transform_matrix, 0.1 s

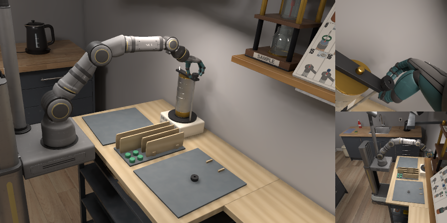R 692 -73 1170, 25 -4 -97, 93 -26 25, 38, tips 12 13 105, 20 63 105, 6 64 105. Base. Camera -255 -1155 1663, 54 72 -44, 82 -56 8
matrix: 0.259 0.932 0.253 0.692 0.965 -0.259 -0.037 -0.073 0.031 0.254 -0.967 1.170; gripper: 0.038; thumb: 0.012 0.013 0.105; index: 0.020 0.063 0.105; middle: 0.006 0.064 0.105
base: 0.000 0.000 0.000

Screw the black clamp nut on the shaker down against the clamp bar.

matrix: -0.299 0.916 0.268 0.693 0.946 0.321 -0.040 -0.072 -0.122 0.242 -0.963 1.173; thumb: 0.012 0.014 0.105; index: 0.020 0.064 0.105
